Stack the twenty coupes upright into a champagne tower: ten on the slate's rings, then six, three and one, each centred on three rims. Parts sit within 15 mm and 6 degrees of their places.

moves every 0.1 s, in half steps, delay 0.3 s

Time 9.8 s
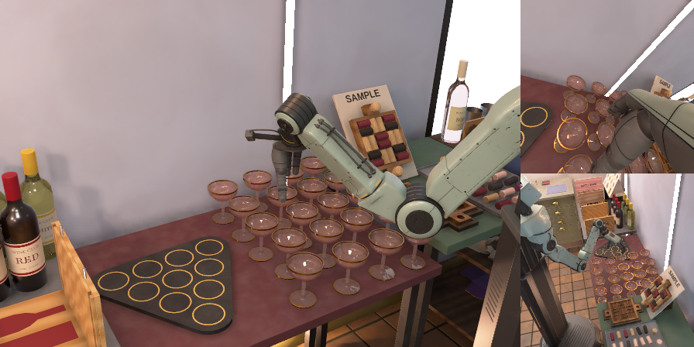C527 R511665567500600500502500600115t519487648i527625649m505626650r484626645e584656520

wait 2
Ri501500500m501500500r500488501
Ri502500500m502500500r500451492
Ri503500500m502500500r502431465
Rm502500500r503443438
Rr504475447
hold
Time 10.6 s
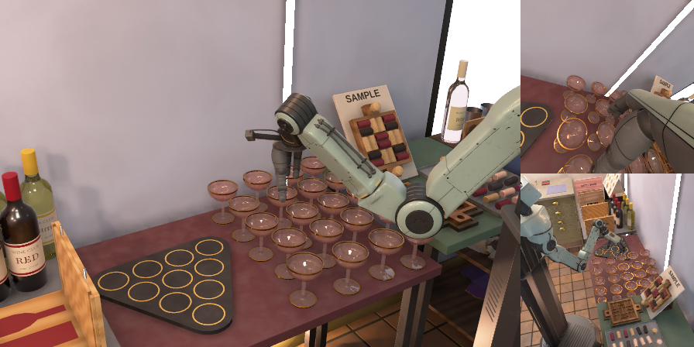C527 R511665567500600500502500600115t519487648i529625649m507626650r483589642e584656520

Rr500500492
hold
R500496500
R500484500e500484500
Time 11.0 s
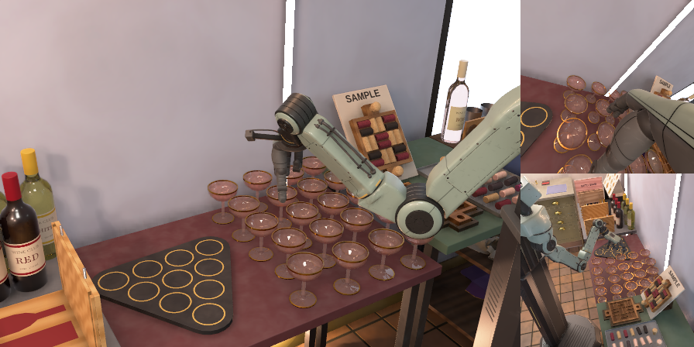C527 R511665567500600500502500600115t519487647i530625649m508626650r487548581e584656520

R500468500e502468500
R500456500e500458500
R502448500e496456501
R500450500e496456501
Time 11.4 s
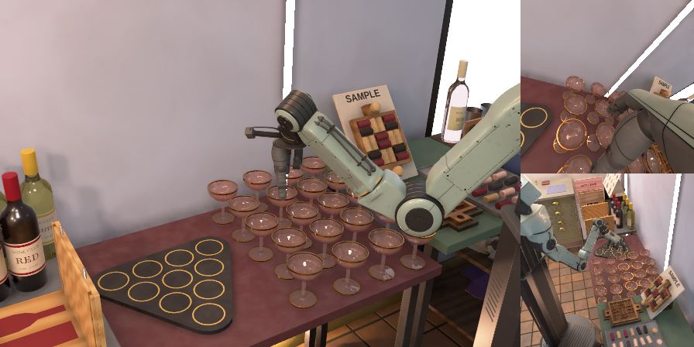C527 R511663567500600500502500600115t519487647i530625649m508626650r487548580e584655520

R500458500e500458500
R500460500e500460500
R500462500e500462500
R500462500e500462500
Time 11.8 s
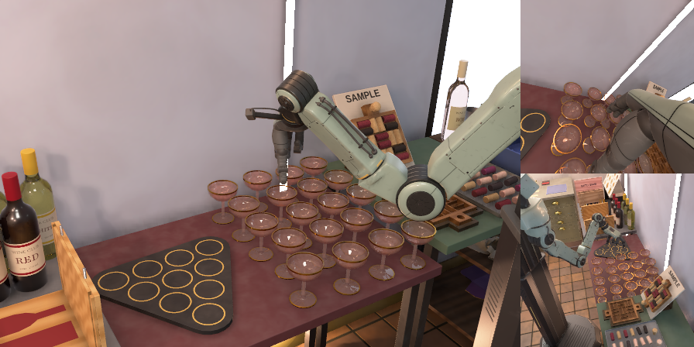C527 R511652567500600500502500600115t519487647i530625649m508626650r487548580e583645520

R500462500e502462500
R500464500e502462500
R500470500e506464499
R502484500e506476499
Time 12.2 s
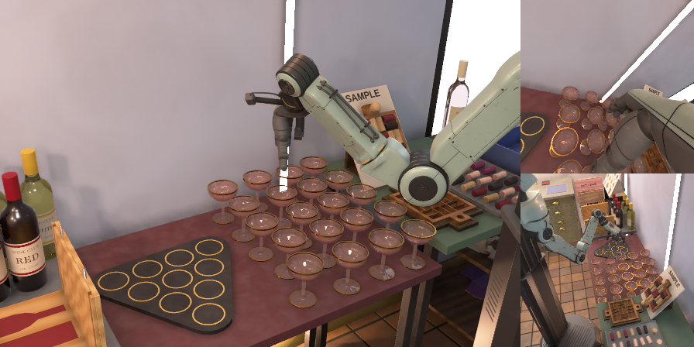C527 R511643567500600500502500600115t519487647i530625649m508626650r487548580e583637520

hold
hold
hold
hold
